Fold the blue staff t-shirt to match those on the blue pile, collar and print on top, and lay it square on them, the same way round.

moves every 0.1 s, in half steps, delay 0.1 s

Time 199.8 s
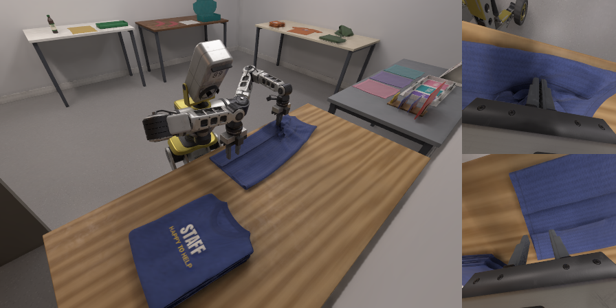C541 R508664433500600500576500565040e445604398 L577681525500600500575500566003e534628583

L502480499
L503474501e505502497
L502472499
L504470498
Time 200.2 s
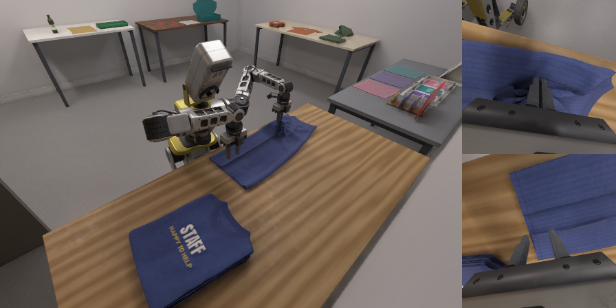C541 R508664433500600500576500565040e445604398 L577677525500600500575500566003e534628583

L505468497
L505466497497500499500
L507466497496500497500
L509466496496500497500
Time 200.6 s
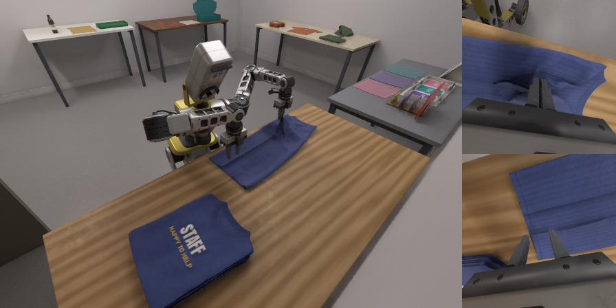C541 R508664433500600500576500565040e445604398 L578670525501600499575500566003e536627583

L510466493496502495500
L512464492496502495500
L512464492494500496500
L515466491
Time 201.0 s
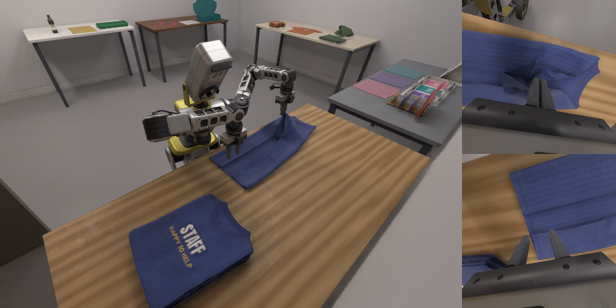C541 R508664433500600500576500565040e445604398 L581662523504600496576500565003e537626582

L515468491496500497500
L515470489496500495500
L515470489496500495500
L517472490496500495500
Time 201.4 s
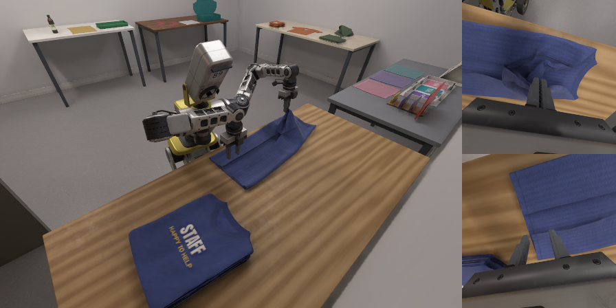C541 R508664433500600500576500565040e445604398 L584655521506600493576500566003e540625581

L517474490496500497500
L515476489496500497500
L511480490496500497500
L508488494
